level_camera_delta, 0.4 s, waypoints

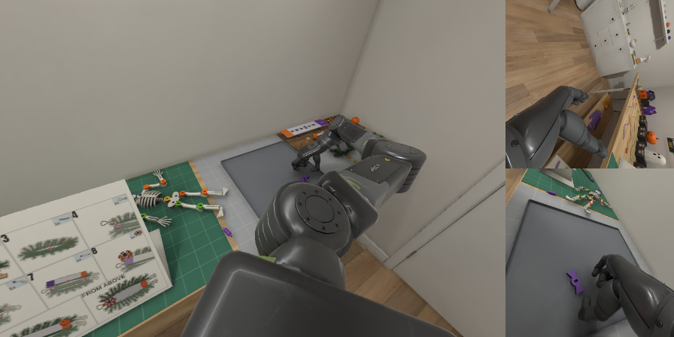R 231 531 582, 0 99 -13, -100 0 4, 27, tips 16 18 107, 16 76 108, 6 43 74, -10 40 66, -22 39 59. L -595 453 -509, -93 6 35, 26 -57 78, 96, tips 15 12 123, 21 -106 124, 4 -106 125, -13 -107 122, -28 -104 102. Base. Head -69 41. Camera 556, 1 66 75, 100 -2 0

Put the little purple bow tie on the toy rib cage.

R495525472500501500492t501505500i501493500m500500500r500500500l500500499 L500500499 B500500500
